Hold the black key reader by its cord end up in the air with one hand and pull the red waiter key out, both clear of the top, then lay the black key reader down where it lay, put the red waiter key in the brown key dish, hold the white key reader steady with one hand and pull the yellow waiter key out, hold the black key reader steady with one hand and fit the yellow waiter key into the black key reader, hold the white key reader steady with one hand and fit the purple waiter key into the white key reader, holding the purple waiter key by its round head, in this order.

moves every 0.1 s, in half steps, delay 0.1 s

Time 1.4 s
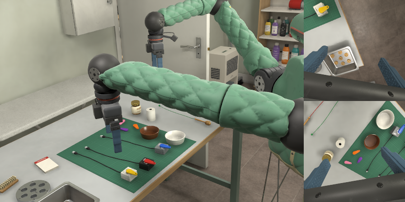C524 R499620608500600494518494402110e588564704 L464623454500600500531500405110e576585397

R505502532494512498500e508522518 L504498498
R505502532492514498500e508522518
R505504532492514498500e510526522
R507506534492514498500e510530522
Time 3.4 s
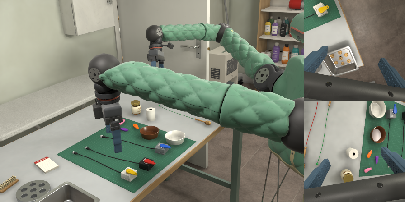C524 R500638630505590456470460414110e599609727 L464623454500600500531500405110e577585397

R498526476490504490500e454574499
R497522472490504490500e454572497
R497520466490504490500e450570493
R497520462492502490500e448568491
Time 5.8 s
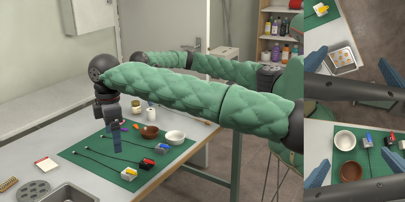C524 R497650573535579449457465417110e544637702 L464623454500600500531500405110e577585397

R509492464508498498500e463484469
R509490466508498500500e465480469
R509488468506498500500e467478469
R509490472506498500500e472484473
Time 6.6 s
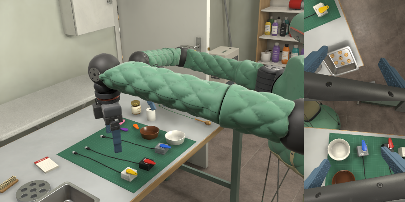C524 R500647561537582457458474413110e536630694 L464623454500600500531500405110e577585397

R508492482e480486476
R506492486504500500500e482488478
R506494488504500500500e484488480
R506494488504500502500
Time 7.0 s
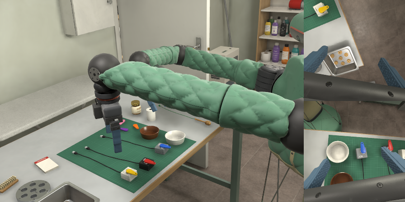C524 R501647557538584461458477412110e532625691 L464623454500600500531500405110e577585397

R506492490504500502500
R506494492
hold
hold
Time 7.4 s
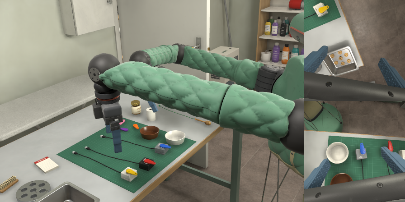C524 R501646555537585463459479411110e531624689 L464623454500600500531500405110e577585397

R502498498
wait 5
R506494498
hold
R504494498
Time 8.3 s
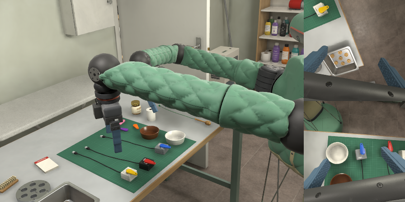C524 R502646555537585463459479411110e531624689 L464623454500600500531500405110e577585397

hold
hold
R500502494502500498460 L508504508500504502460
R494508488502500496460 L514512520500510502460
R486520476500502494460e476506472 L523526540500518504460
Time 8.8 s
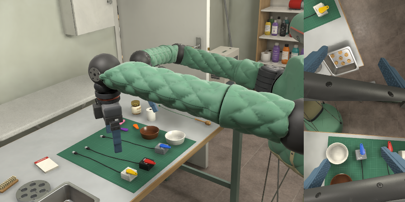C524 R501646555537585463459480411110e531624688 L465624455500600500530500405109e577585397

R479530466500502490462e467504461 L529538557502526506460
R471540455502504486500e457512449 L537548573502534508462
R465548447502504484500 L541552581502538508500
R461552443502504484500 L544552585502538508500
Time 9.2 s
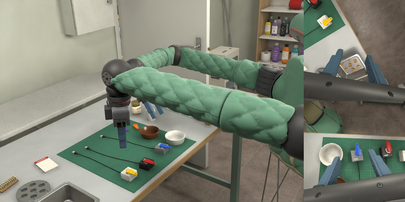C524 R495654547544582463455484412059e523626679 L471633469495600501509501400032e577590394

R459554443502504482500 L544554587502538508500e478526508
R459554443502504482500 L546554587500540508500
R461552445502506484500 L544554585500538508500
R461554443502506484500 L546556587502540508500
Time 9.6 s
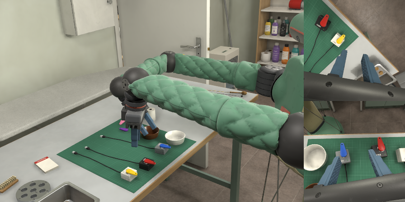C524 R486666535554575463451492413059e514631666 L480645487490599503480501402032e574594395

R463550445502504484500e459534425 L541554583502538506500
R467544451502504484500e465528431 L541550581502536506500
R473536458500504488500 L537542571502532506500
R482524472500502492500 L529530549502522506500
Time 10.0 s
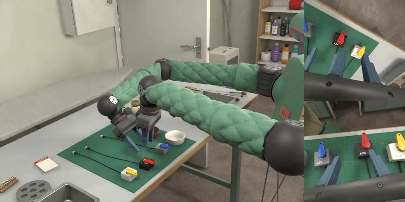C524 R478677525562569462448499415059e508637655 L488657505486599507455500411032e569599398

R492510482 L519516532502514504500
R498504492 L510506514
R502500496500502500500
hold
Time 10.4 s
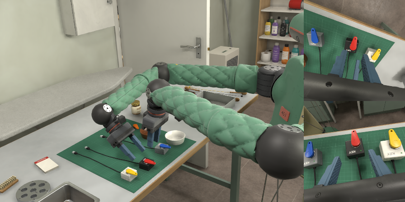C524 R476680521563567461448500415059e506638652 L491660510485598509447500415032e568601399

hold
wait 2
R502496500 L504496498
L504494498
hold
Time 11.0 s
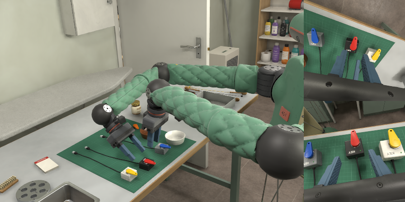C524 R476679521563567461447500415059e506638652 L491660510485598509447500415032e568601399

hold
hold
R506506496
R512516492
R518526488
